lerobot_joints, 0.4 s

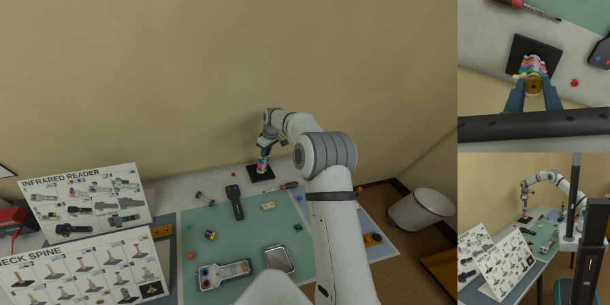R joints -51 54 64 -1 62 -36, 493 540 178, 1 0 -100, -100 4 -1, 26. Torso joints 559. Base. Head 50 46. Camera -24 212 796, 45 53 -72, 77 -64 0
{"j1.pos": -51.5, "j2.pos": 53.8, "j3.pos": 63.8, "j4.pos": -0.7, "j5.pos": 61.9, "j6.pos": -36.0, "grip.pos": 23, "t1.pos": 559.2, "forward.pos": 0.0, "left.pos": 0.0, "turn_left.pos": 0.0, "pan.pos": 50.0, "tilt.pos": 46.1}

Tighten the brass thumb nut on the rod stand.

{"j1.pos": -51.5, "j2.pos": 54.0, "j3.pos": 63.4, "j4.pos": -0.7, "j5.pos": 62.5, "j6.pos": 17.8, "grip.pos": 19, "t1.pos": 559.2, "forward.pos": 0.2, "left.pos": 0.0, "turn_left.pos": 0.0, "pan.pos": 50.0, "tilt.pos": 46.1}
